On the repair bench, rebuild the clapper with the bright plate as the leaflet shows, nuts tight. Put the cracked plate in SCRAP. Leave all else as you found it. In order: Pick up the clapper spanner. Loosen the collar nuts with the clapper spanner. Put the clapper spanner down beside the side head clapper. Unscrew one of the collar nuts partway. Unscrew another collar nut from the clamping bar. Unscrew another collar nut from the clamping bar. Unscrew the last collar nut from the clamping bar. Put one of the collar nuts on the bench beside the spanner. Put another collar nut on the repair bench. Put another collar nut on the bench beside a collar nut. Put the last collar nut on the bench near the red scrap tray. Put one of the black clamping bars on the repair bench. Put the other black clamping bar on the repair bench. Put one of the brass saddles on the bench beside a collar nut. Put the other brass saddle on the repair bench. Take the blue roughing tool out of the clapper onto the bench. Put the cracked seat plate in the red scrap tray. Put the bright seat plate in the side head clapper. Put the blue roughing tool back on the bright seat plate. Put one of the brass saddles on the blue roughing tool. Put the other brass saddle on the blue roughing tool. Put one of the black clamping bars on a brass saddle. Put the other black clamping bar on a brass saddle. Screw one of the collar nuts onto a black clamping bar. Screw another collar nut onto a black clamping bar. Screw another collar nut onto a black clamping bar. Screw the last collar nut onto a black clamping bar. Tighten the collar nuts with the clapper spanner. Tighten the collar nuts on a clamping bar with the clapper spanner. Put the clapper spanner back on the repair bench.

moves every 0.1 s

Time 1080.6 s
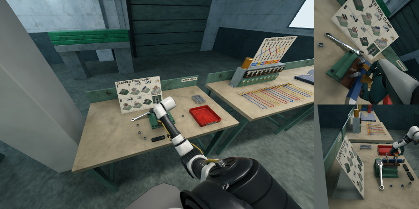C540 R513644387516598506470499595011t518528607i518564608m506544566r490540558l479541553e543626293

R477477497499500502500m500500497l500501498
R464479496498500504500m500501498r499501499l500501499
R454483495498500505500
R449487494499500505500
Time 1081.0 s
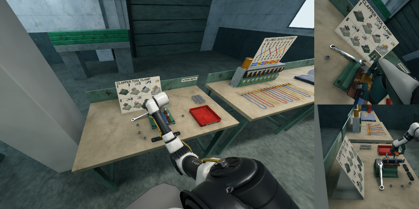C540 R499637385511599504470500595012t518528607i518564608m506544563r490541557l478542551e531625295

R451499494499500504500m500501499r500501499
R455516495499500504500
R463532496499500504500
R470543496499500504500
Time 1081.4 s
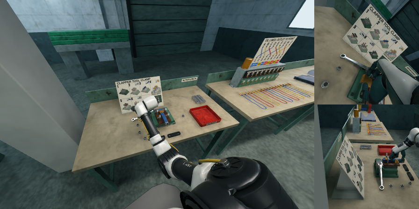C540 R483645384506600502470500595012t518528607i518564608m506545562r490542556l478542551e517624292

R475548496500500503500
R479551496500500503500
R482550497
R487548497
